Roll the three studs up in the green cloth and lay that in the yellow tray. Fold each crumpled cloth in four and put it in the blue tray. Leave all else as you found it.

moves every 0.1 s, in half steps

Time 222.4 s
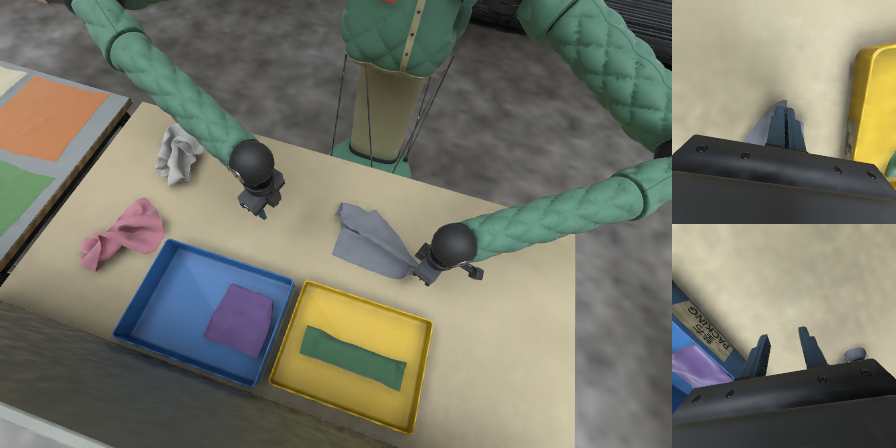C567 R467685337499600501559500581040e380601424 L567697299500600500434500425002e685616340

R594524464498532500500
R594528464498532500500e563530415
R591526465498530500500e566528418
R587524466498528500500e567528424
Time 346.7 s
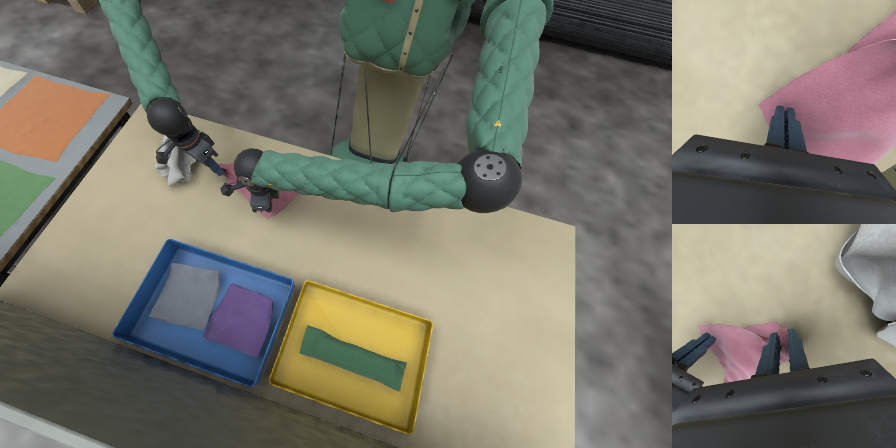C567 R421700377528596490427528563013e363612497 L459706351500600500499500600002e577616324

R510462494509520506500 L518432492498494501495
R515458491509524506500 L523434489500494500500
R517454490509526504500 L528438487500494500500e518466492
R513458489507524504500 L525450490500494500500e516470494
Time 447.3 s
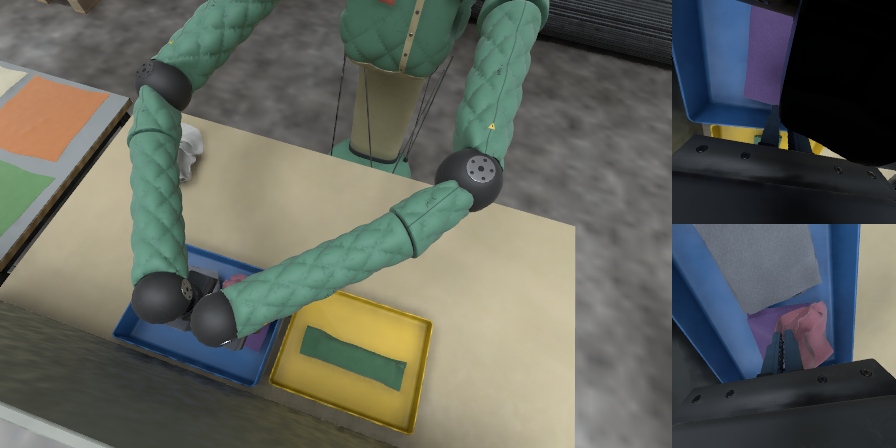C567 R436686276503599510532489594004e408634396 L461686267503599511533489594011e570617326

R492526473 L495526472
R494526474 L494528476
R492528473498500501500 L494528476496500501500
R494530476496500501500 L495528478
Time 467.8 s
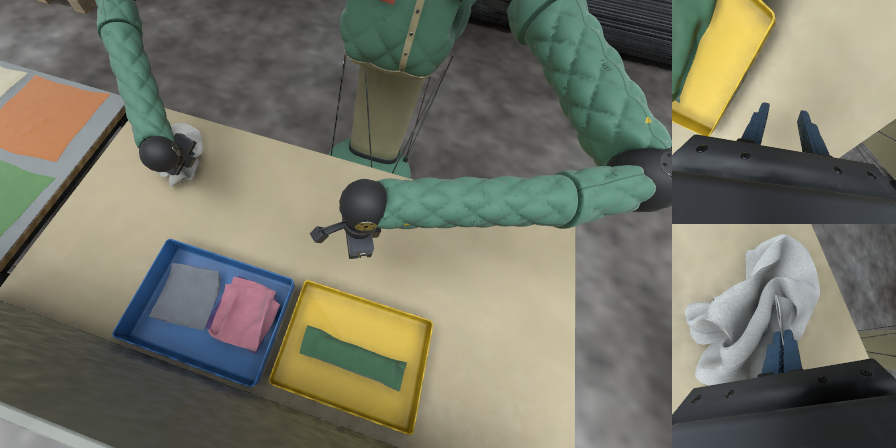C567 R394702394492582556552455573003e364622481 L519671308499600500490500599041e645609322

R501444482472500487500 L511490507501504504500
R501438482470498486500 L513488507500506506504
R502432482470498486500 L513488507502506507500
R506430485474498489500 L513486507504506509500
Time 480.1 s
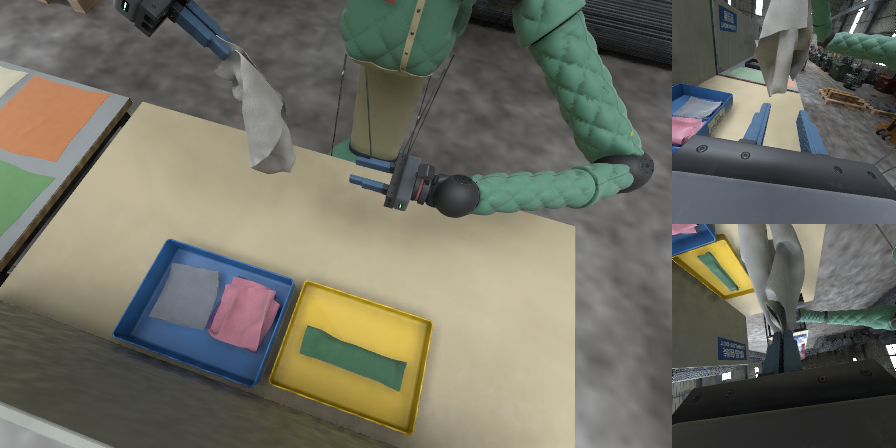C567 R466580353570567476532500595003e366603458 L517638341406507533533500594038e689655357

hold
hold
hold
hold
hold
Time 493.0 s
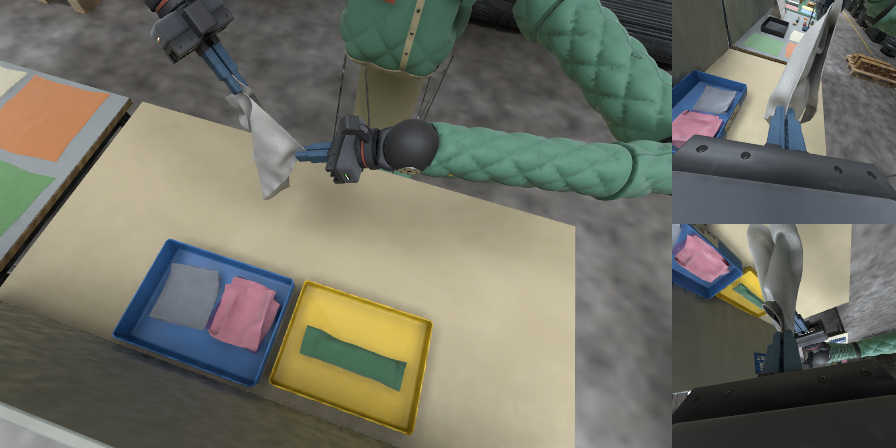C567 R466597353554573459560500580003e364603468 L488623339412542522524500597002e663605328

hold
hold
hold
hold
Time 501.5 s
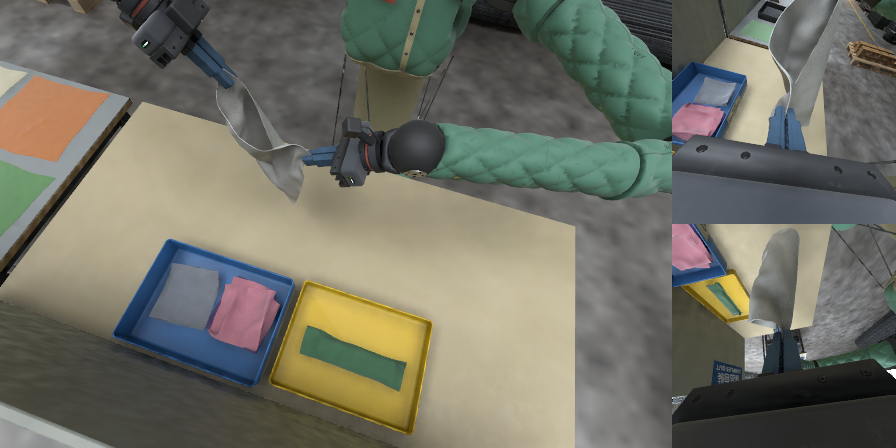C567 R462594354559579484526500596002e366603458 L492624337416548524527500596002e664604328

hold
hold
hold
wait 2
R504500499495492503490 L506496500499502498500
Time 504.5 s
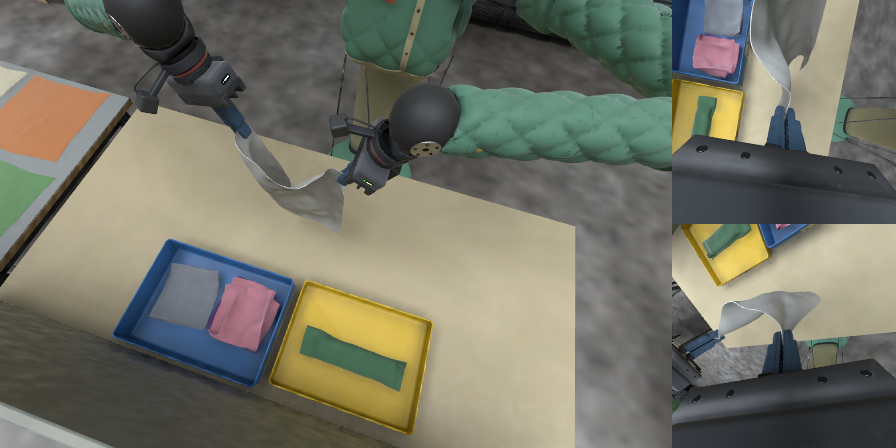C567 R465613342536592487418538542002e373611440 L510623325458589515532500595002e659578328

R506514491489466510500e510508478 L519500490494500482500
R506514491489466510500 L519500488494500482500e472478495
R507514489489466512500 L518498488494500482500
R505512489489466512500 L518498488494500482500
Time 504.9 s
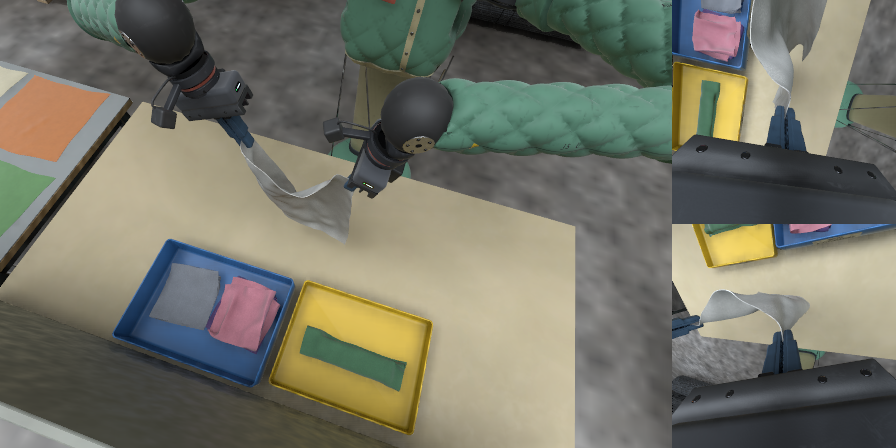C567 R466617339532594489407533513002e375612436 L514624322471595510532500595002e656572328

R506514491489466510500 L518500488492500482500
R506514491492466508500 L518498488492500482500
R506512491492468508500 L517500490494500484500
R504512491492470508500 L515498489496500484500
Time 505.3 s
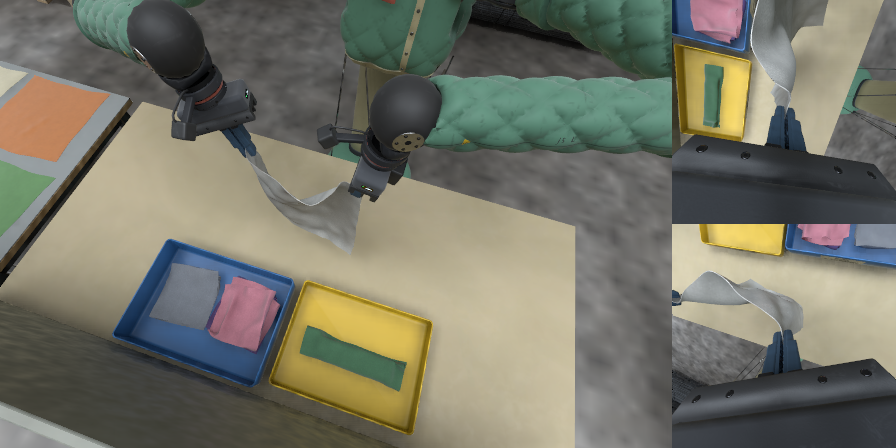C567 R466620337529595490404528490002e376613433 L516624319482598506532500595002e652568327

R506510493494472509500 L515498491496500484500
R506510493494474507500 L515498491495500486500
R505508495494476507500 L515500491495500488500
R503508495494478507500 L512498493495502488500
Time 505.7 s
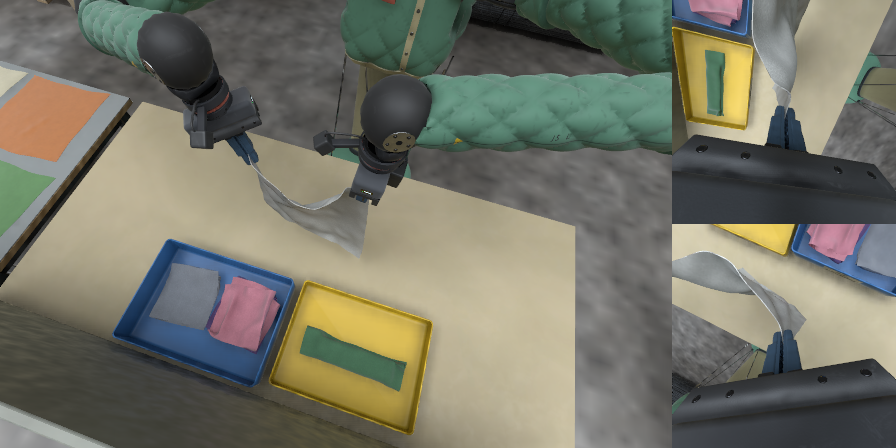C567 R467623335525596491408521468002e378615430 L519624316494600502532500595002e649565327

R503506495495480505500 L510498494497502489500
R505504497497484503500 L509498496498500491500e480490497
R504502499497486503500 L509498498498500493500e482492498
R504500499
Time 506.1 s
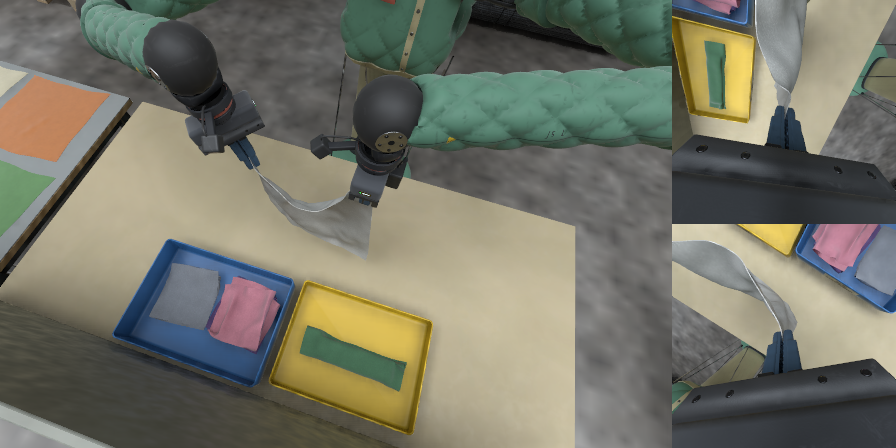C567 R467625334523597492411518457002e379615429 L521625315500600500533500594002e647562327

hold
hold
hold
hold
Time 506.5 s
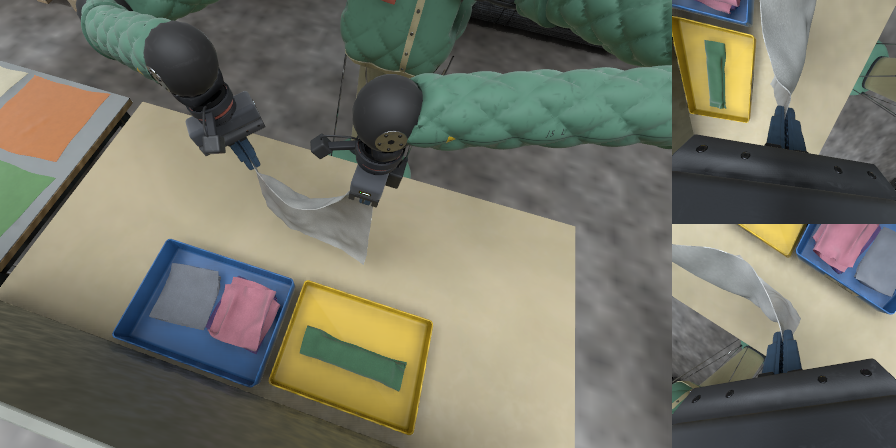C567 R467625334523597492411518457002e379615429 L521624315500600500533500594002e647562327

hold
hold
hold
hold
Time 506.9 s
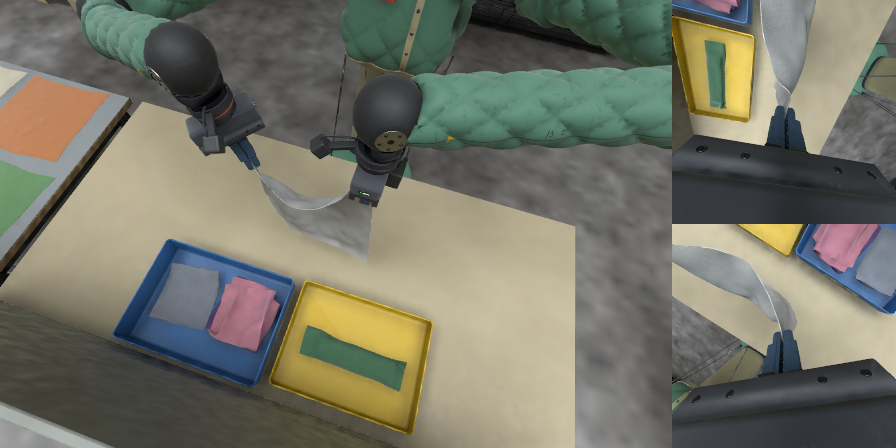C567 R467625334523597492411518457002e379615429 L521624315500600500533500594002e647562327

hold
hold
R499496498 L501498494
R494498492 L503500488
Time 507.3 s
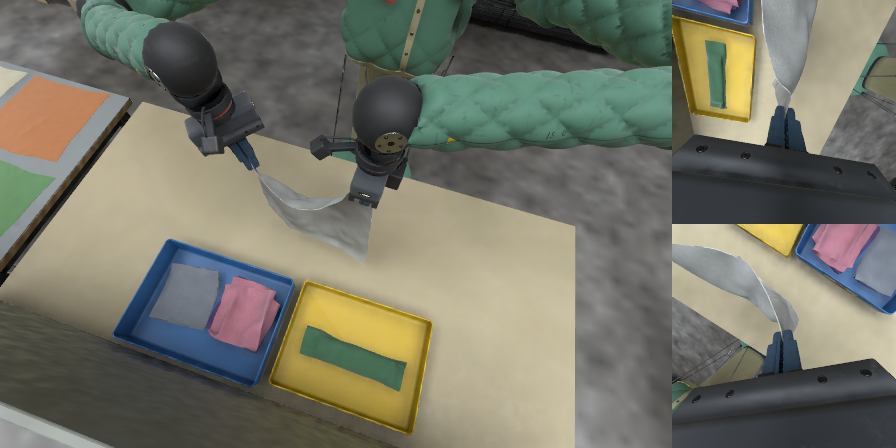C567 R467625333523597492411518457002e379615429 L521625315500600500533500594002e647562327

R491500485 L502500484
R492500483 L501500480
R490500483 L502500478
R488500482e507498487 L502500478
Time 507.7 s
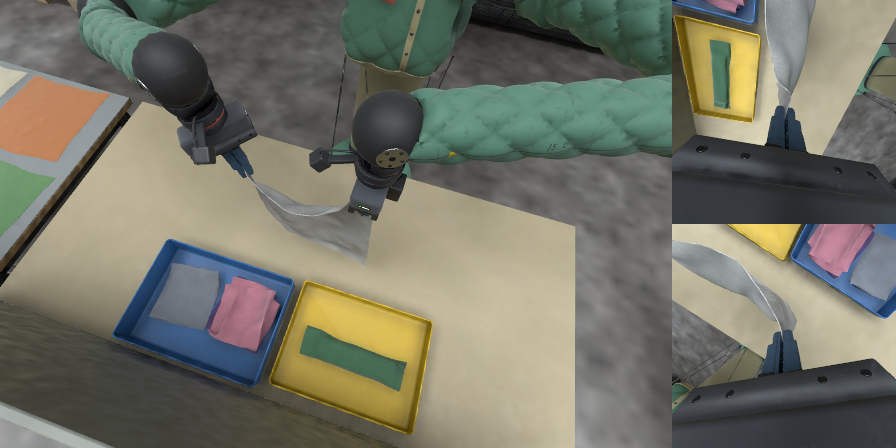C567 R464625329524597492411518457002e379616428 L521625310500600500533500594002e646563327

R490498483 L503500480
R491498485 L502500482
R493500488 L502500484
R494498492 L501498488
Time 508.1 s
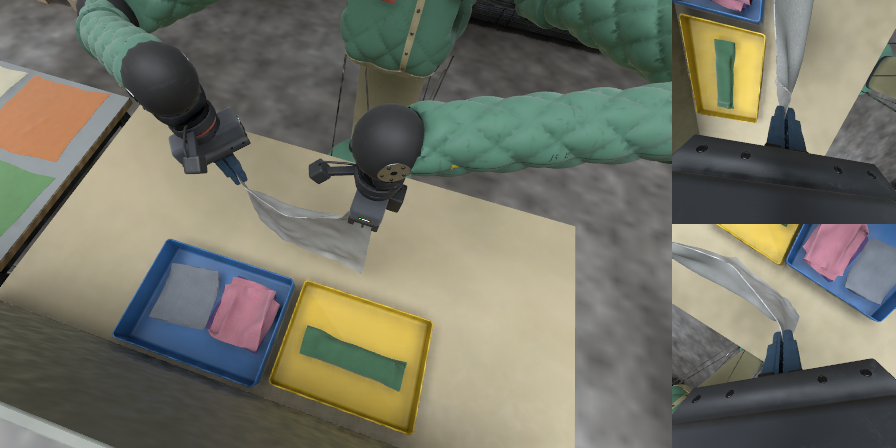C567 R462626326523597492411518457002e380615427 L520626306500600500533500594002e646564326

hold
R502496500
hold
hold
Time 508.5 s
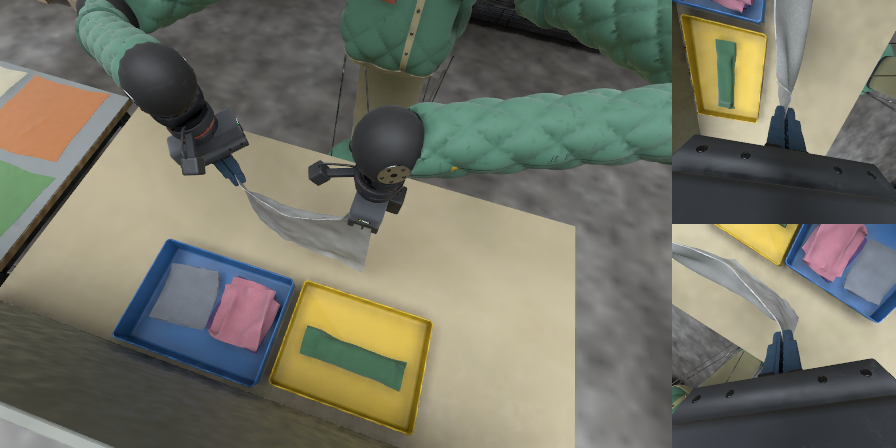C567 R461626325523597492411518457002e380615427 L520626305500600500533500594002e645564326

hold
hold
hold
hold
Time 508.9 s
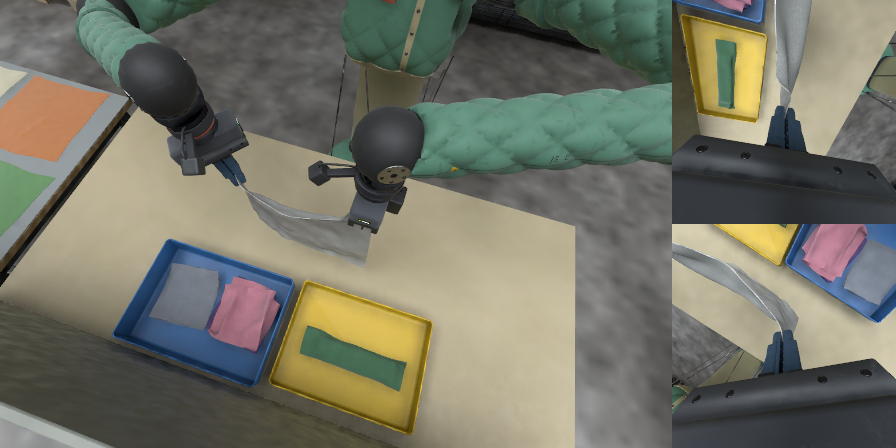C567 R461626325523597492411518457002e380615427 L520626305500600500533500594002e645564326

hold
hold
hold
hold
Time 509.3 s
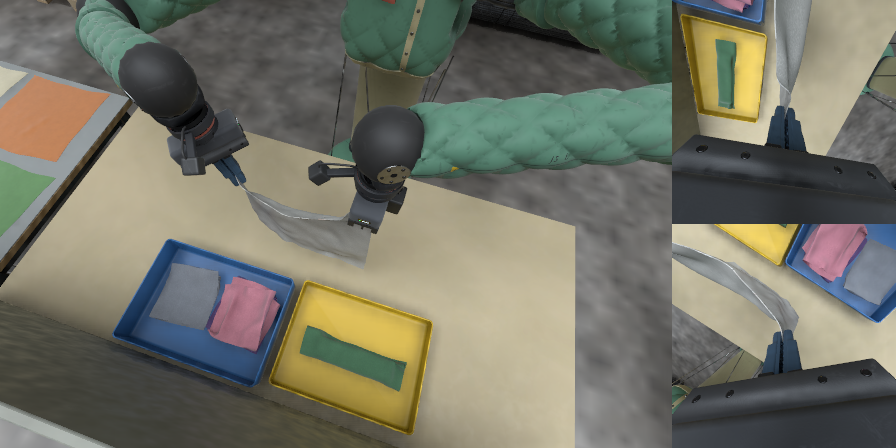C567 R461626325523597492411518457002e380615427 L520626305500600500533500594002e645564326

hold
hold
hold
hold
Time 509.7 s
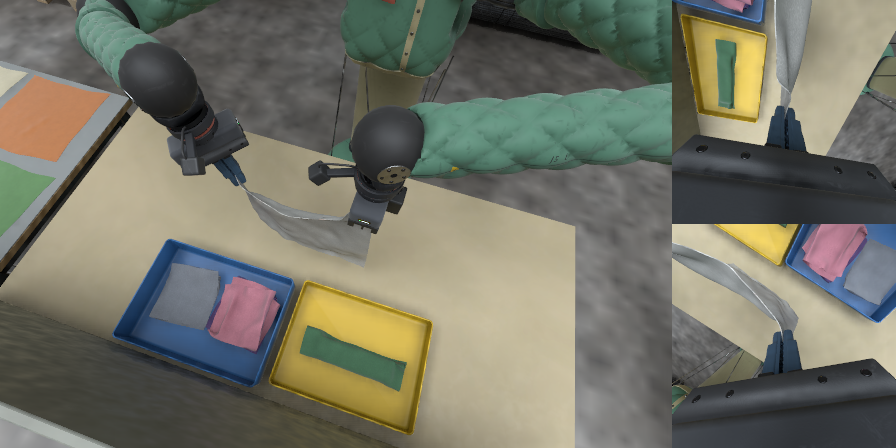C567 R461626325523597492411518457002e380615427 L520626305500600500533500594002e645564326

hold
hold
R496510493 L502510492
R489524485 L502524482
R488536481 L501536473e482526489
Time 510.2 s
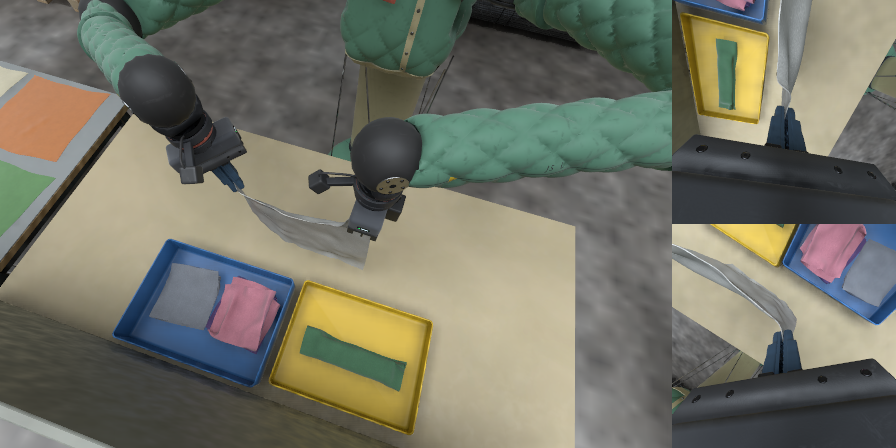C567 R459630323524597492411518457002e380616427 L520629302500600500533500594002e645566326

R489538479 L501540473e482526489
R492540483 L501542482e482528489
R496540491 L501540490e482528489
R502536500 L502534500e486528490
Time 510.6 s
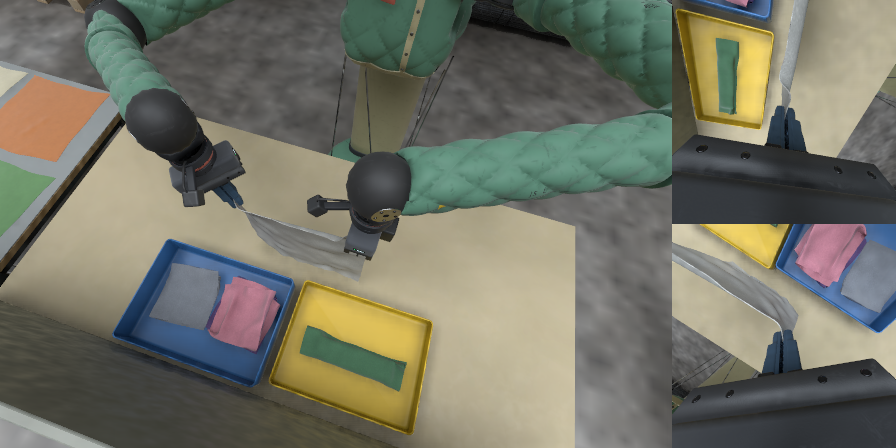C567 R458638319524597492412518457002e380620427 L519638298500600500533500594002e643570324

R504530509 L506532510e489522493
R510522527 L512524526
R514518541 L516516541
R517512546 L517512546
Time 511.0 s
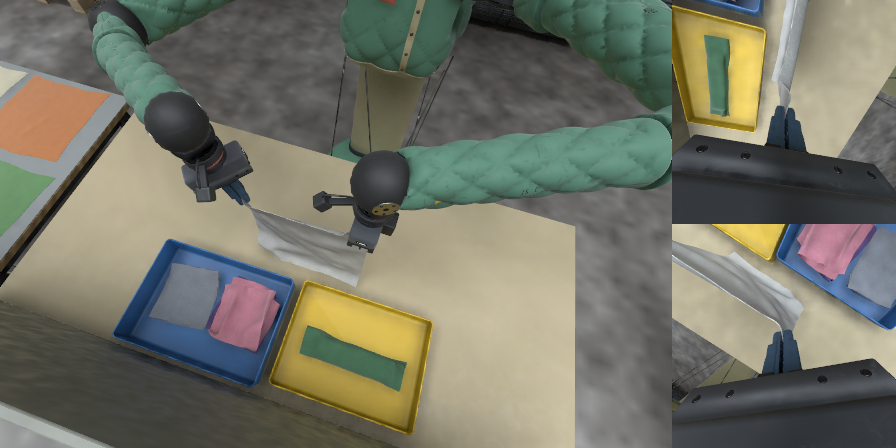C567 R459644324523597491411518457002e379623431 L521644303500600500533500594002e646572324

R518510544 L518510544
R516510543 L516510543
R514508541e495504513 L516510541e504506499
R516508541 L516510541
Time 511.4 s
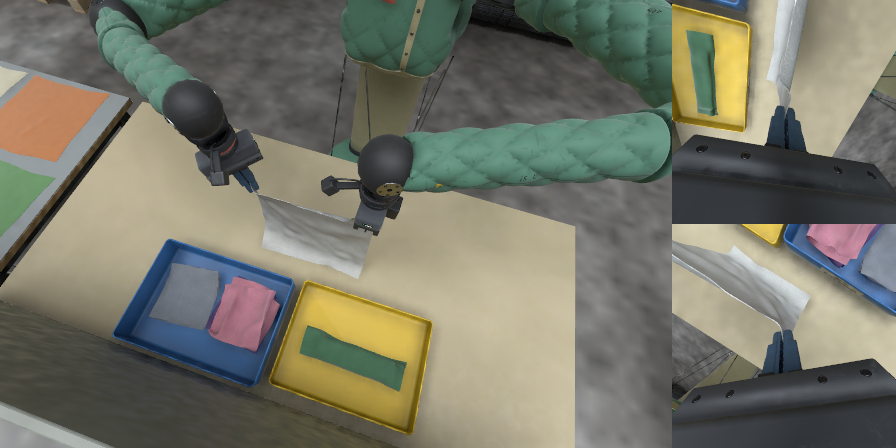C567 R463647334523597491411518457002e377624436 L525647313500600500533500594002e649573325

R516508543 L516508543
R516508543 L516510543
R516510541 L516510541
R514514541 L517514539
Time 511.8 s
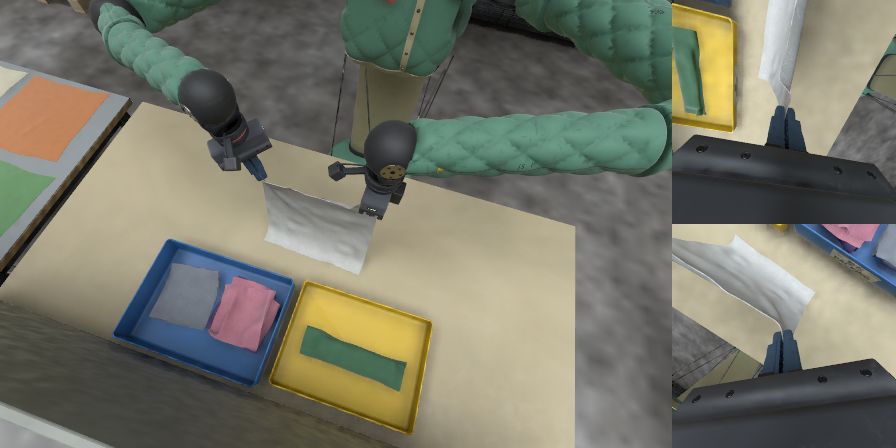C567 R466650343523597491411518457002e375625442 L528650322500600500533500594002e652574326

R513516538 L517516539e504512499
R515516539 L515518539e502510499
R517518539 L514520541e502510499
R513520538 L515520539
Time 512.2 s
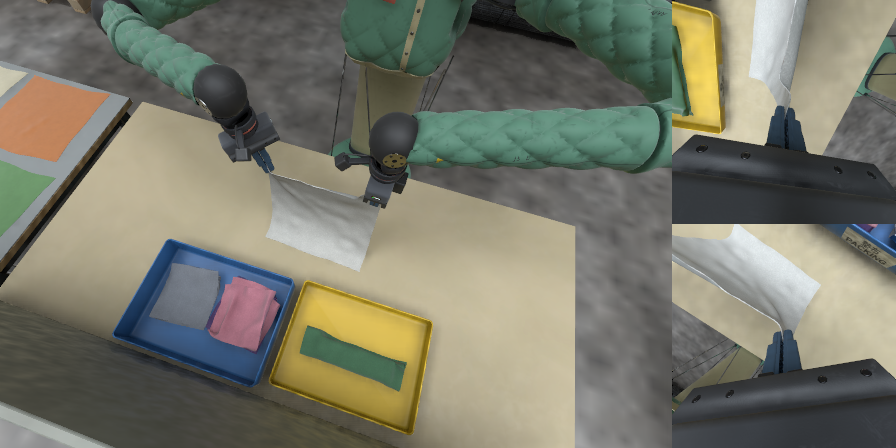C567 R469655351523597491411518457002e373627447 L531655330500600500533500594002e655575326

R513520538 L515520539
R515520539 L515520539
R515520539 L515520537
R514520541 L517522539
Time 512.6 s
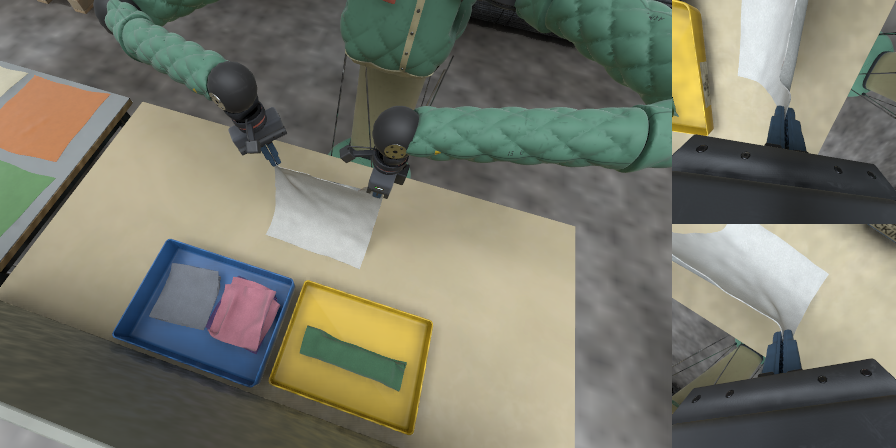C567 R471660360523597491411518457002e372629452 L533660338500600500533500594002e656578327

R516522541 L516524541e499516498
R518526544 L517526546e499514498
R515528545 L517528546e499514498
R515528545 L518528544
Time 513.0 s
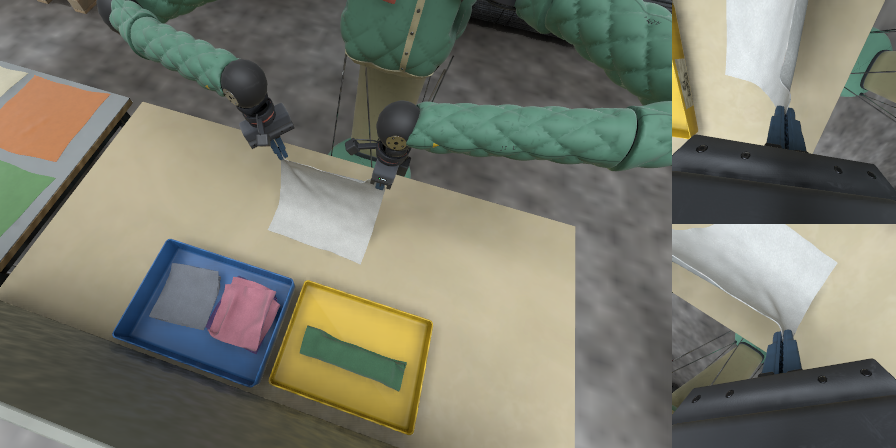C567 R474666369523597492411518457002e371631457 L537666348500600500533500594002e657580327

R516526543e498506516 L516526543
R515522539 L515524539
R514520534 L514520534
R511518530 L513518530
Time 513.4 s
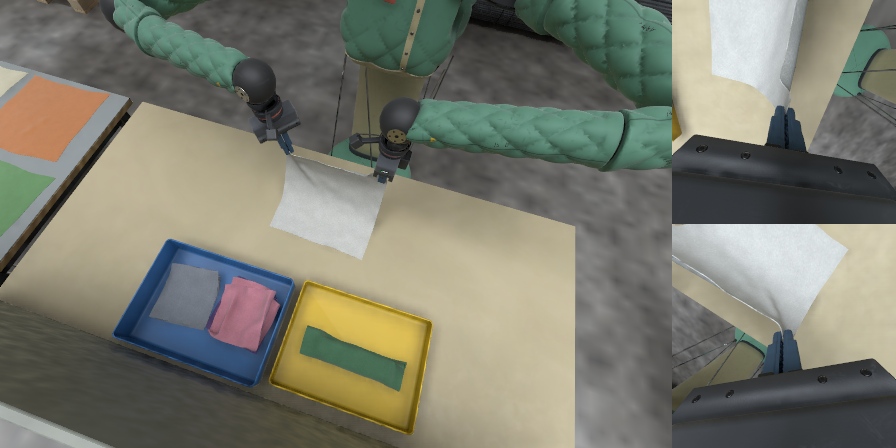C567 R477672377523597492411518457002e370632462 L539671356500600500533500594002e658583326

R509512521 L509512521
R505504512 L505506512
hold
hold
hold
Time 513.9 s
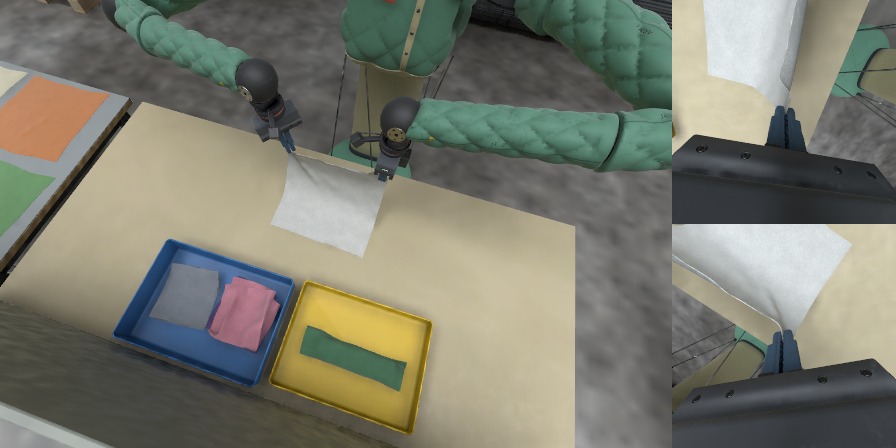C567 R478673379524597492411518457002e370633464 L540673357500600500533500594002e657585326

hold
R500504492503500503500 L501502490
R497510481505498503500 L496510476502500499500
R493514469508498502500 L494516467505500497500
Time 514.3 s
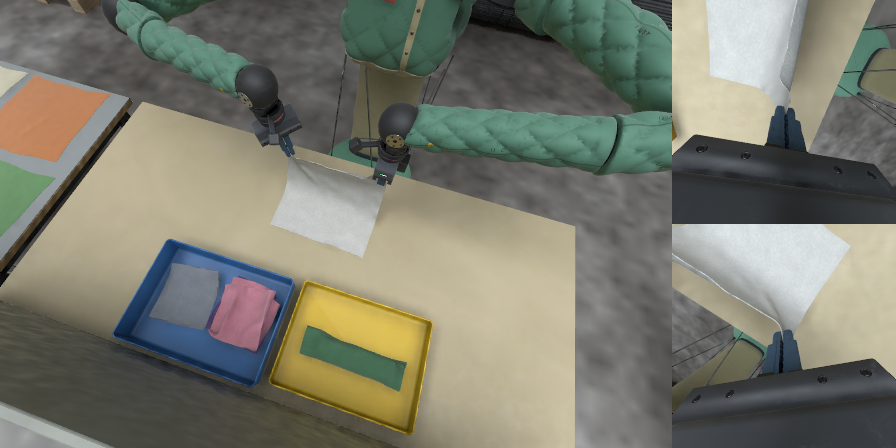C567 R477675376522597495412518457002e370634461 L539675354501600502533498594002e657586326

R492518467508500502500 L491518463506500500500
R492520465507500504500 L489520460506500500500e487510495
R492518465509498504500 L491520461505500497500e481514493
R490518465510498502500 L491518461505500497500e481518493
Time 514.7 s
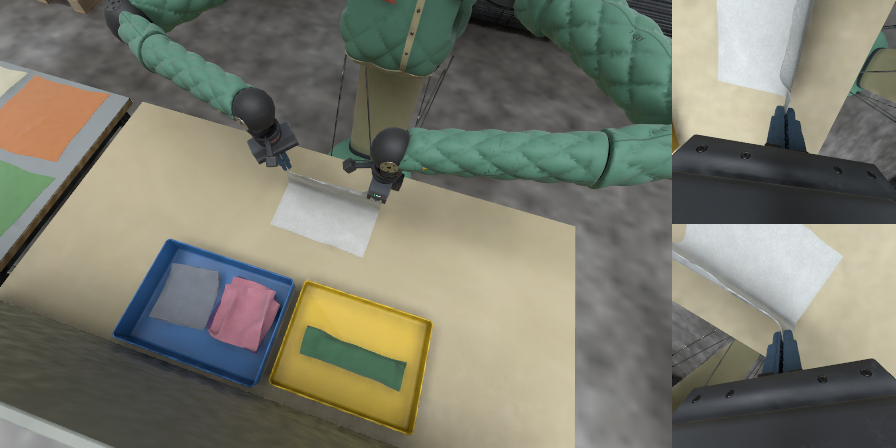C567 R475680368521598502412520458002e373636455 L536679345502600507533493594002e655588325

R490518466508500502500 L490520465504500499500e483522494
R489518468507500504500 L490518465504500499500e481518493
R490520466509498504500 L490520466504500499500e479520493
R490520466509498504500 L492520467504500499500e481520493
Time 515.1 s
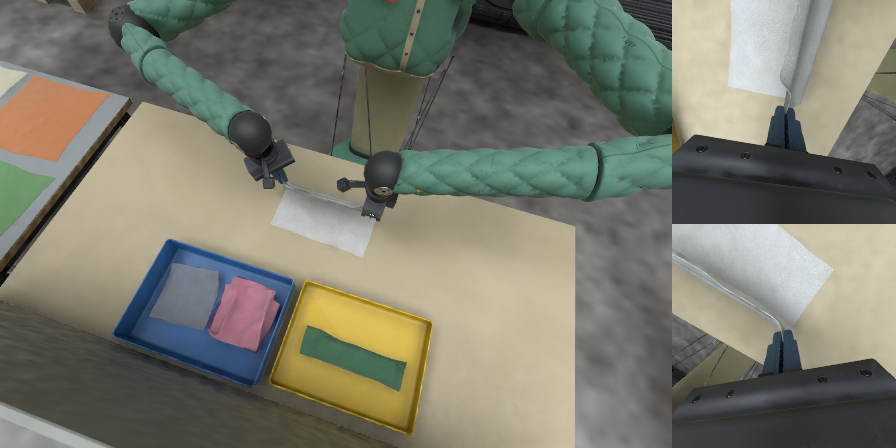C567 R472684360519598509411521458002e376638448 L534684337503599511533489594002e652591324

R490520466507500504500 L492522467505500497500e475518492
R492522467507500504500 L492522467507500498500e477522492
R489524468510498502500 L491524469507500498500e477522492
R491524471512498503500 L491524471506500500500
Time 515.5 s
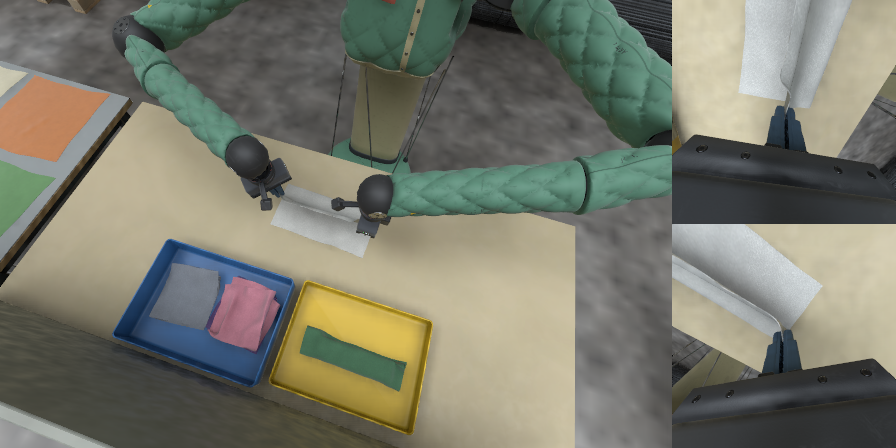C567 R470690353518597516412523459002e379640442 L531690330505599516532484593002e649594323

R491524471511500505500 L491524471504500499500
R493524471509498504500 L493526471505500497500
R492526473509498504500 L494528474507500498500
R493532478507500504500 L494532476507500498500
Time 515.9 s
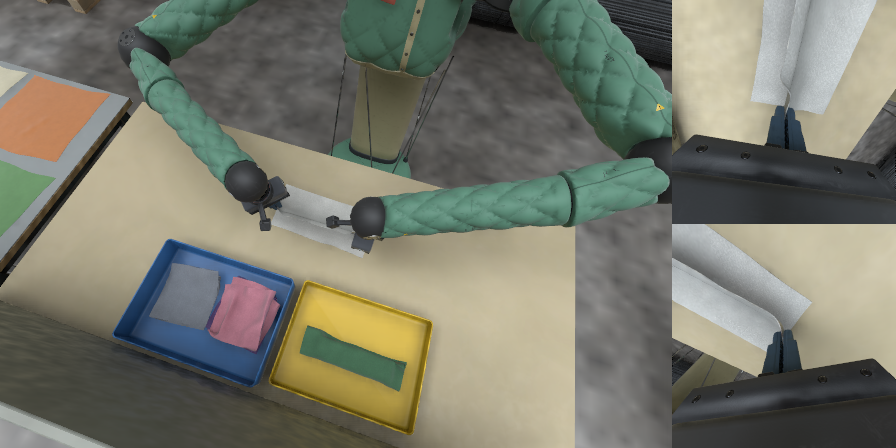C567 R468696346515596524411523460002e383642435 L529696324507598521532478592002e645599322

R493536478508500502500 L495536478
R494536482506498501500 L496536483502500499500e468528494
R495532486503498503500 L498532485502500499500e470524495
R498518493501500502500 L498518491e478518497
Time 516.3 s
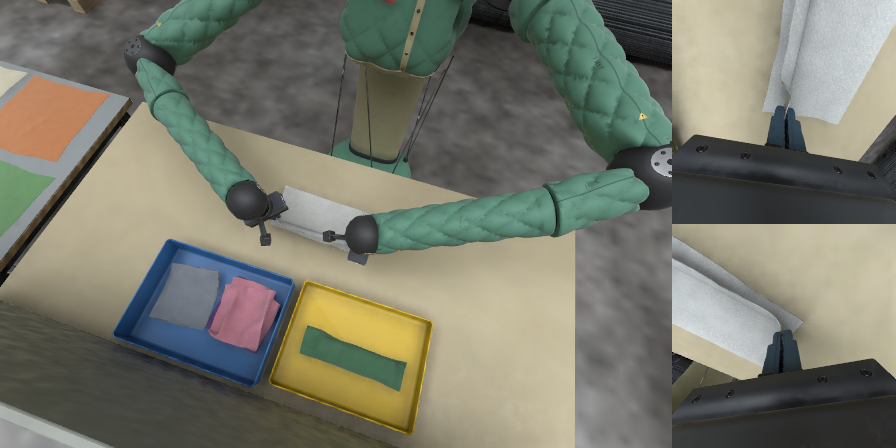C567 R466704342514595528411524461002e386645431 L528704319508597523532476592002e641603321

R500504500 Le488512497
Re507504489
hold
hold
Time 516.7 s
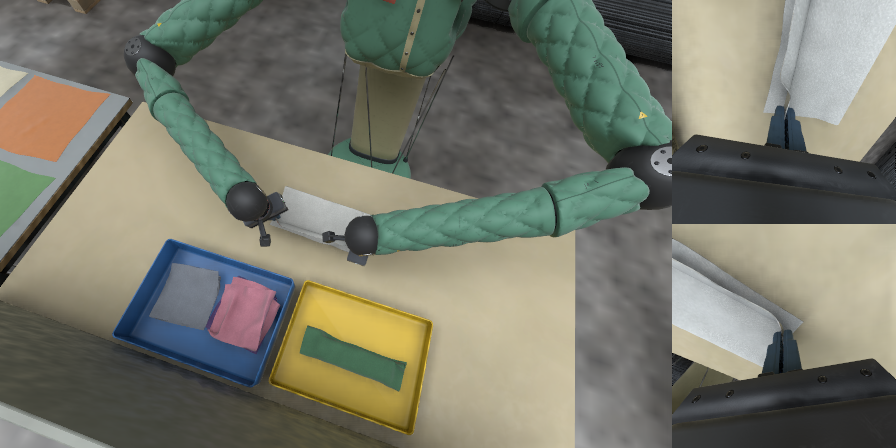C567 R466704342514595527411524461002e386645431 L528704319508597523532476592002e640603321

hold
hold
R506486510498500500500 L506486510498500501500
R509476521494500499500 L509476521496500501500
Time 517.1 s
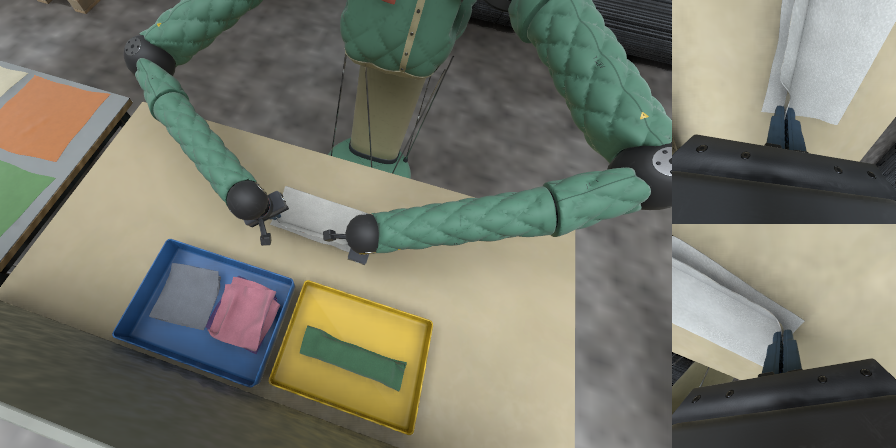C567 R466704343514595527411524461002e386645431 L528704320507597522532476592002e641602321

R511468530490500498500 L510468527494500500500
R510464534488502497500 L511464530493500502500
R512464534488502497500 L513464530493500502500
R512466534490502498500 L513466530493500502500
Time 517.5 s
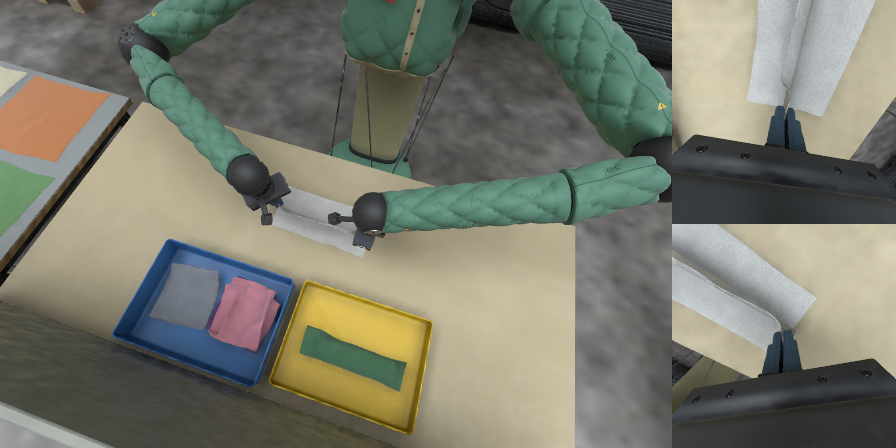C567 R469696350516597518411522460002e381643438 L530696327505598517532483593002e646598322

R512466534490500498500 L511466532493500502500
R512464536488500497500 L512464534493500502500
R515464539488502497500 L515466537493500502500
R516464541488502497500 L515464539493500502500
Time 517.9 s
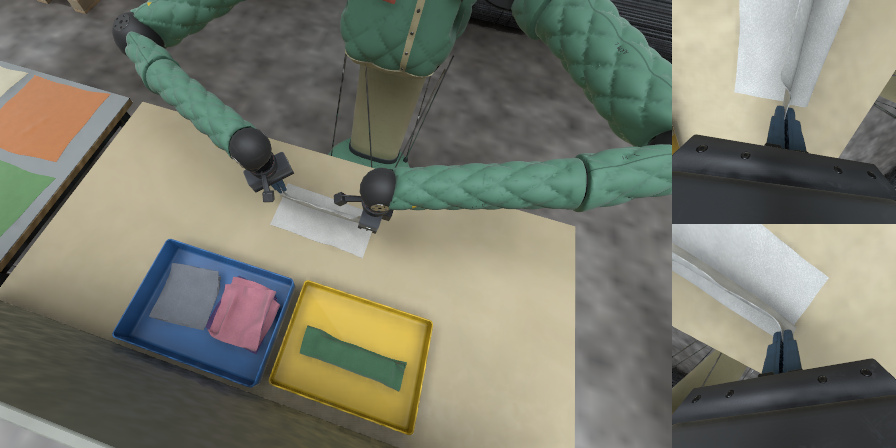C567 R471690357518598510411521459002e377641446 L532690333503599512532488594002e650594323

R515468539488500497500 L513468536493500502500
R512472534490500498500 L513472530494500500500e506482501
R509482521494500499500 L509482521
R504490509
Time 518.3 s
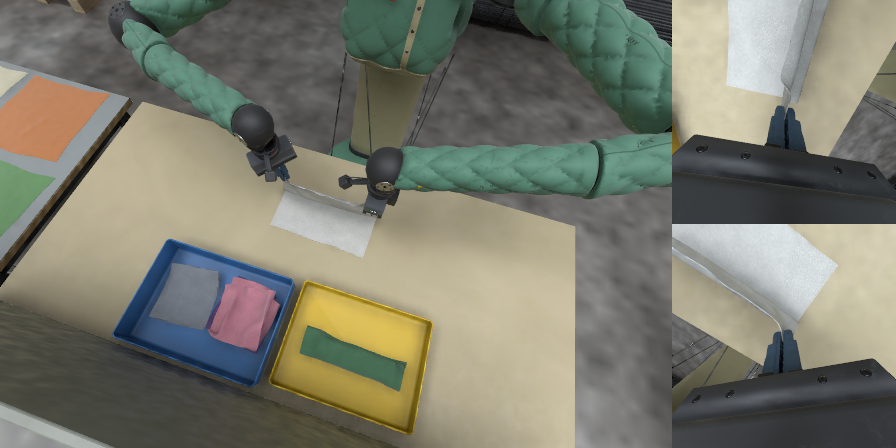C567 R474684364520598503411519458002e375638452 L535684340503600508532492594002e653590324

R500506494504500501500 L498506493502500500500
R495516478508500502500 L493516478504500499500
R491526469512498503500 L492526467507500498500
R488528464514498503500 L491530463509500498500
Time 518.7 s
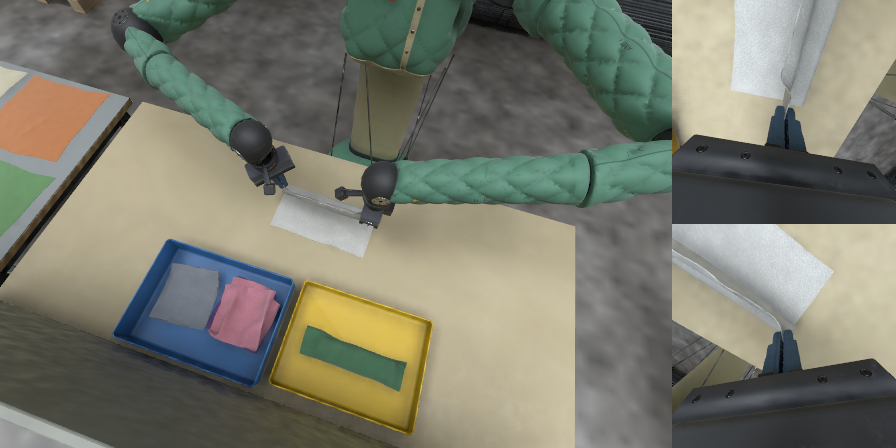C567 R472689359519598510412521458002e377640448 L533689334504599512532488594002e651593323

R490528466515498506500 L490530466509500498500
R491526471513498505500 L491526471507500498500
R492526473511500505500 L494526474507500498500
R492526475511500505500 L494526476507500498500e471522493
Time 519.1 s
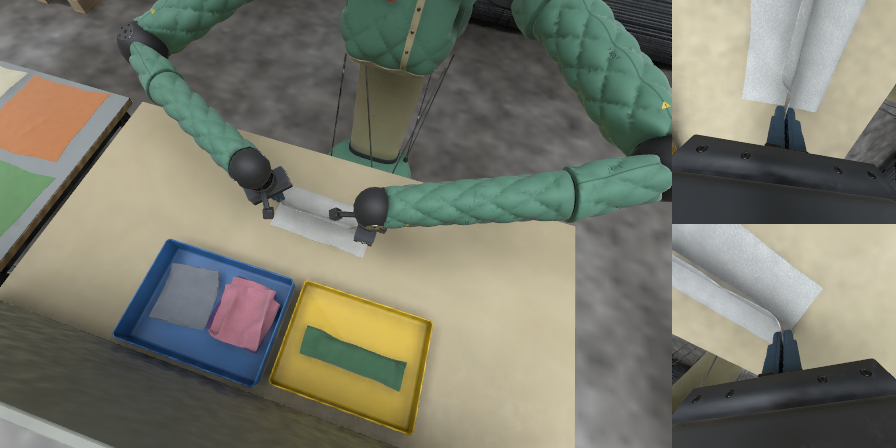C567 R469696352516597520411523460002e381642440 L530695327506598518532481593002e647598322

R492528475511498505500e521512458 L494530476507500498500e469522492
R492532475510498502500e522510460 L494532476507500498500
R494532476508500502500 L495532478
R494528482505500503500 L496528483502500499500
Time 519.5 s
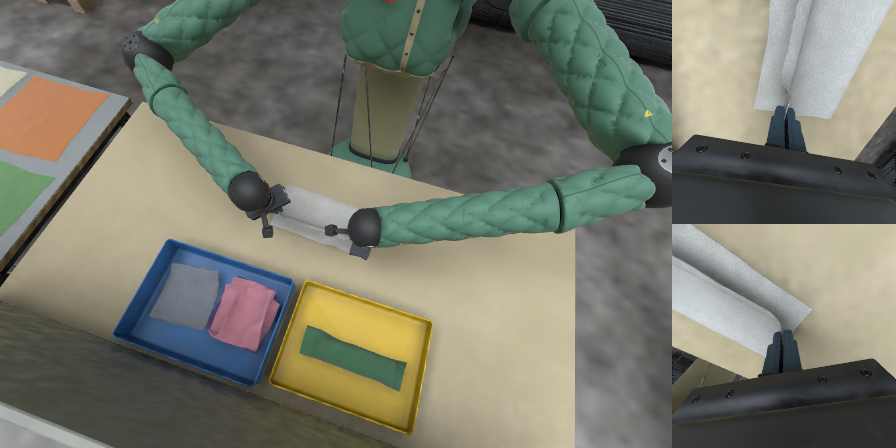C567 R468703346514595527411524461002e384644434 L529703322507597523531476592002e642602321

R498516491 L498516491
hold
R501498502 L501498502
R501498502500500500500
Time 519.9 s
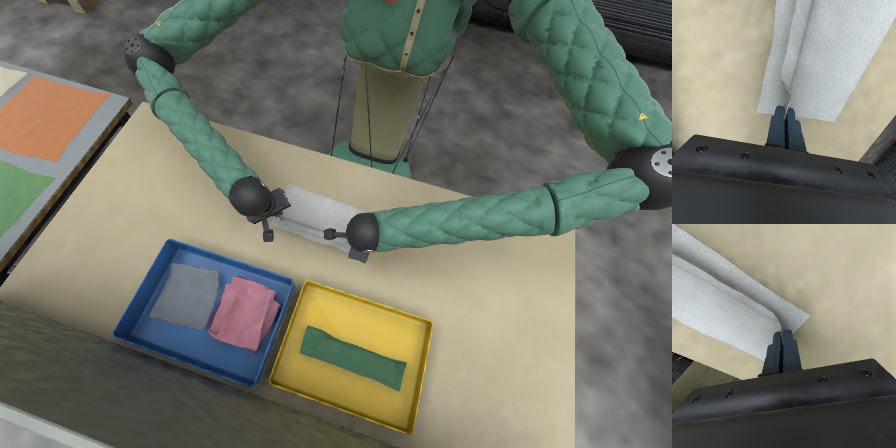C567 R467704345513595528411524461002e385645432 L528704321508597523531476592002e641603321

hold
hold
hold
hold
R500498502
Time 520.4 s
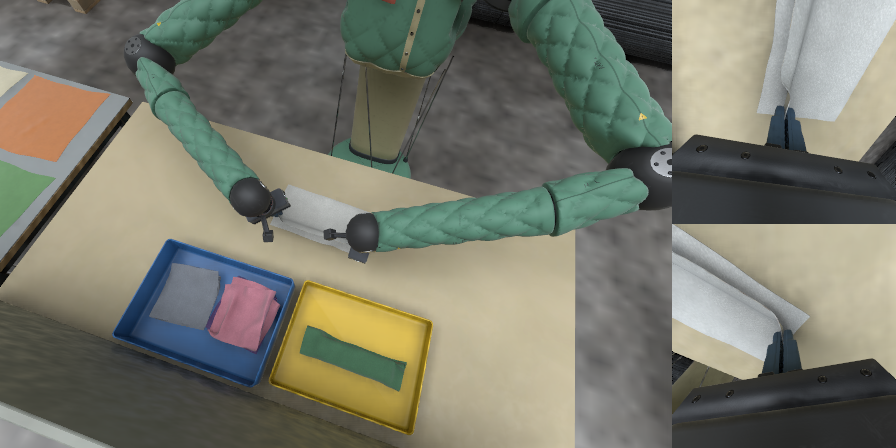C567 R467704345514595528411524461002e385645432 L528704321508597523531476592002e641604321

hold
hold
hold
R500502498498500501500 L502502499
R499506496 L501506496498500500500
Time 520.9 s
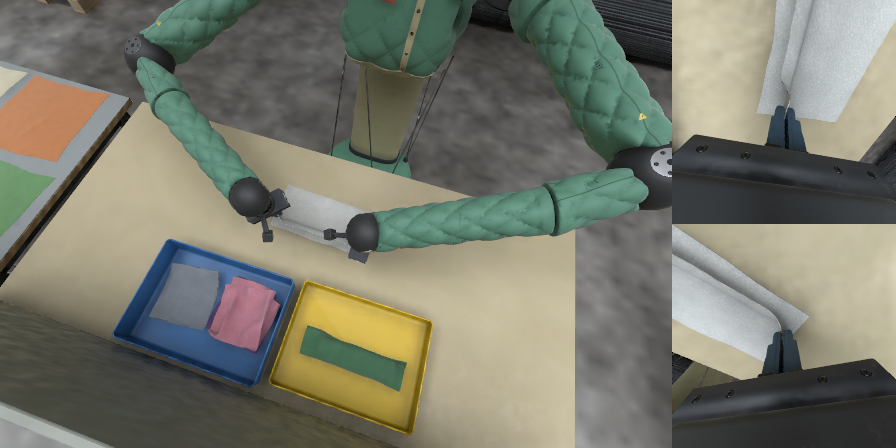C567 R467705345514595527411524461002e385645432 L528705321508597523531476592002e641604321

R499510496496500501500 L499510496498500501500
R499510496493500502500 L500510494496500501500
R497506495493500504500 L501506494496500501500
R497504495493500504510 L501502494495500503510
